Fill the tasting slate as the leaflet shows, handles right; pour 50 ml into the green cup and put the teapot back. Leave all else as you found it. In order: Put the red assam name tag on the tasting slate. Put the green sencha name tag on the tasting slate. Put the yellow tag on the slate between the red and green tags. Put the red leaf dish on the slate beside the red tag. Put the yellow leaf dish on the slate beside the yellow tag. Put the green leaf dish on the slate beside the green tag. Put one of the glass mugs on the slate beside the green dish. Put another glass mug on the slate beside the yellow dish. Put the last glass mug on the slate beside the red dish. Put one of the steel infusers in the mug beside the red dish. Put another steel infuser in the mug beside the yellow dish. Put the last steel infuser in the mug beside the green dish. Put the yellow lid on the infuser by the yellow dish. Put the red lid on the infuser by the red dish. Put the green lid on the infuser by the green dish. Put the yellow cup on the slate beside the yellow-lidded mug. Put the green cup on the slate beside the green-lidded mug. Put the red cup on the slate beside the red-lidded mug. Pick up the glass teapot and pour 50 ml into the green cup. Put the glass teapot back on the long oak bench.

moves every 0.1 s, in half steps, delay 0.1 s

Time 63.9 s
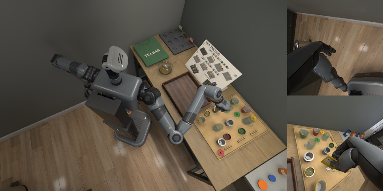C565 R617726336506600500594494467000t517538623i524554624m506554624r486543556e536721284 L337829402543585470590460517096t517513622i529394623m506393625r482393621e327692407

R500500506 B520500533
R500500508 L500502502 B525501539
B530501547
R500500504 B534501554
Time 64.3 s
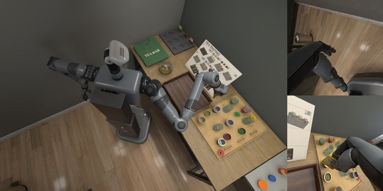C565 R619726373506600501598494481000t517538623i524554624m506554624r486543556e546721308 L332829396547585476587460530096t517513622i529394623m506393625r482393621e322692400

B537501560
L500500500 B539501567
L498500500 B540502572
B542502576
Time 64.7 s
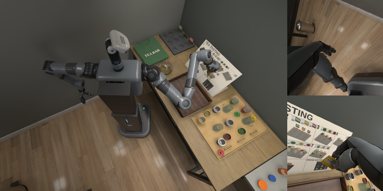C565 R612727425506600502600494502000t517538623i524554624m506554624r486543556e554721347 L327829389551585486579460547096t517513622i529394623m506393625r482393621e316692390

R497498501 B542502577
B541502575
L500500500 B539502573
B537502569
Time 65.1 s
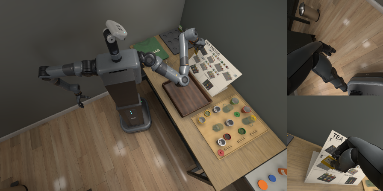C565 R592727481505600503597494525000t517538623i524554624m506554624r486543556e554721391 L323829379553585498565460564096t517513622i529394623m506393625r482393621e312692378

B534501564
B531501557
L500500500 B526501549
R503500497 L500500500 B521500541
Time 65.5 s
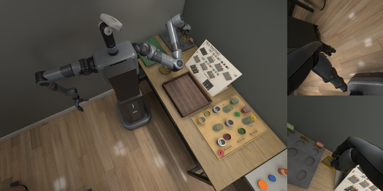C565 R568726519505600504591494541000t517538623i524554624m506554624r486543556e547721423 L322829371552585508553460575096t517513622i529394623m506393625r482393621e311692368

B515500530
B510500520
R503498494
R504500496 L500500500
